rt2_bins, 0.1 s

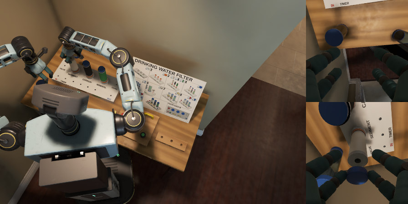R 573 52 209, 19 14 -97, -67 74 -3, 43, tips 19 -30 131, 19 30 131, -19 24 130, -19 -24 130. L 395 169 311, 0 0 -100, -60 -80 0, 49, tips 18 33 131, 19 -32 131, -19 -33 131, -19 33 131. Base. Camera -254 -196 1322, 40 -13 -91, -16 -98 8

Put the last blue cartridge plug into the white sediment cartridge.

0 127 128 124 128 128 128 155 128 128 128 128 128 128 128 128 128 128 128 128 128 128 128 128 128 128 143 128 128 128 128 128 128 128 128 128 128 128 128 128 128 128
